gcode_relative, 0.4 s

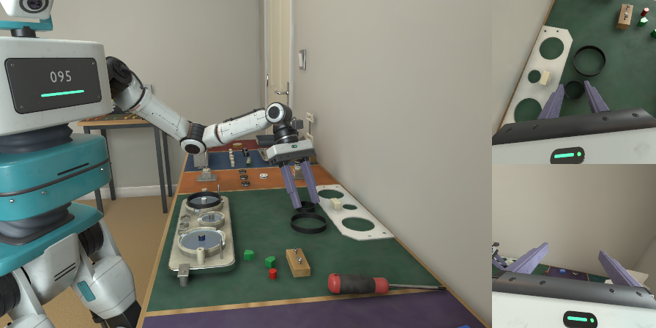R 428 -273 496, 91 41 -7, 42 -90 11, 128. L 575 338 25, 39 -33 -86, -64 -77 0, 51. Base. Camera 737 -504 395, -35 89 -29, 93 36 -3

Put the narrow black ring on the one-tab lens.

T2 G91 G1 X-27.2 Y-27.5 Z44.7 A0.1 B-0.1 C-6.4 S45.8
